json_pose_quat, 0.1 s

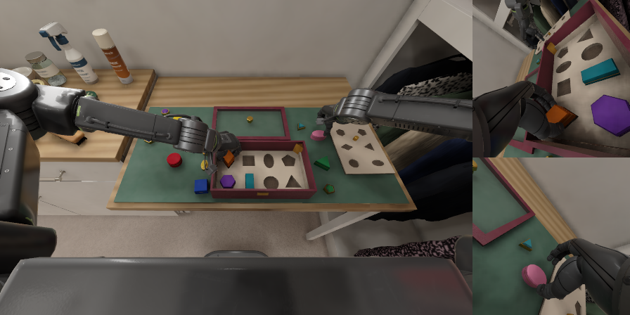R 550 -307 69, 0 -14 -99, 100 0 0, 45, tips 12 11 105, 20 68 105, 6 68 105, -9 34 55, -18 32 50. L 438 24 56, 12 7 -99, -53 85 -1, 29, tips 12 -18 104, 20 -59 105, 5 -59 105, -9 -36 47, -18 -36 42. Base. Head 0 57. Camera 124 -1 538, 54 0 -84, 0 -100 0
{"right": {"position": [0.550, -0.307, 0.069], "rotation": [0.050, 0.707, 0.704, -0.050], "gripper": 0.045, "thumb": [0.012, 0.011, 0.105], "index": [0.020, 0.068, 0.105], "middle": [0.006, 0.068, 0.105], "ring": [-0.009, 0.034, 0.055], "little": [-0.018, 0.032, 0.050]}, "left": {"position": [0.438, 0.024, 0.056], "rotation": [0.068, -0.276, 0.959, 0.017], "gripper": 0.029, "thumb": [0.012, -0.018, 0.104], "index": [0.020, -0.059, 0.105], "middle": [0.005, -0.059, 0.105], "ring": [-0.009, -0.036, 0.047], "little": [-0.018, -0.036, 0.042]}, "base": [0.000, 0.000, 0.000], "head": [-0.001, 1.000]}

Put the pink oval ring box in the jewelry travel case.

{"right": {"position": [0.550, -0.308, 0.060], "gripper": 0.044, "little": [-0.018, 0.033, 0.049]}, "left": {"position": [0.439, 0.023, 0.055], "rotation": [0.069, -0.275, 0.959, 0.021], "gripper": 0.014, "thumb": [0.013, -0.030, 0.102], "index": [0.019, -0.055, 0.104], "middle": [0.005, -0.053, 0.104]}}
